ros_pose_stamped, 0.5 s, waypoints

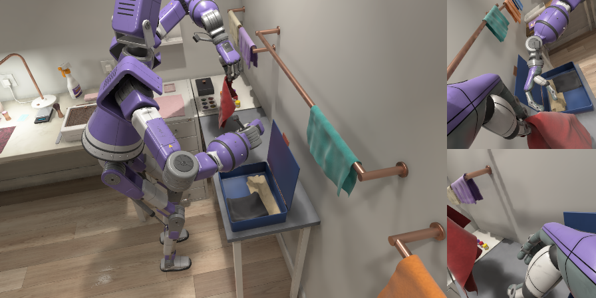R 431 -111 961, -36 70 -61, 89 46 0, 44, tips 15 18 124, 21 76 125, 4 76 125, -12 77 122. L 405 7 1137, 8 4 -100, -41 91 0, 0, tips 15 -37 126, 22 -50 126, 3 -49 126, -12 -47 122. Base. Camera 232 -1134 1757, 8 75 -65, 99 -16 -6
right_pose: {position: {x: 0.4306, y: -0.1106, z: 0.9609}, orientation: {x: -0.466, y: -0.768, z: -0.228, w: 0.375}}
right_gripper: {position: 0.0439}
right_thumb: {thumb_x: 0.0150, thumb_y: 0.0175, thumb_z: 0.1241}
right_index: {index_x: 0.0213, index_y: 0.0764, index_z: 0.1255}
right_middle: {middle_x: 0.0041, middle_y: 0.0765, middle_z: 0.1255}
right_ring: {ring_x: -0.0122, ring_y: 0.0765, ring_z: 0.1216}
left_pose: {position: {x: 0.4045, y: 0.0066, z: 1.1371}, orientation: {x: -0.208, y: 0.977, z: 0.009, w: 0.044}}
left_gripper: {position: 0.0000}
left_thumb: {thumb_x: 0.0150, thumb_y: -0.0367, thumb_z: 0.1256}
left_index: {index_x: 0.0222, index_y: -0.0499, index_z: 0.1256}
left_middle: {middle_x: 0.0035, middle_y: -0.0488, middle_z: 0.1262}
left_ring: {ring_x: -0.0125, ring_y: -0.0473, ring_z: 0.1218}
base: {forward: 0.0000, left: 0.0000, turn_left: 0.000}

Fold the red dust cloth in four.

right_pose: {position: {x: 0.4309, y: -0.1107, z: 0.9611}, orientation: {x: -0.462, y: -0.773, z: -0.224, w: 0.372}}
right_thumb: {thumb_x: 0.0150, thumb_y: 0.0174, thumb_z: 0.1241}
right_middle: {middle_x: 0.0036, middle_y: 0.0764, middle_z: 0.1248}
right_ring: {ring_x: -0.0122, ring_y: 0.0766, ring_z: 0.1216}
left_pose: {position: {x: 0.4017, y: 0.0046, z: 1.1375}, orientation: {x: -0.043, y: 0.998, z: 0.002, w: 0.042}}
left_thumb: {thumb_x: 0.0159, thumb_y: -0.0497, thumb_z: 0.1217}
left_index: {index_x: 0.0206, index_y: -0.0414, index_z: 0.1227}
left_middle: {middle_x: 0.0047, middle_y: -0.0442, middle_z: 0.1247}
base: {forward: 0.0000, left: -0.0002, turn_left: 0.000}
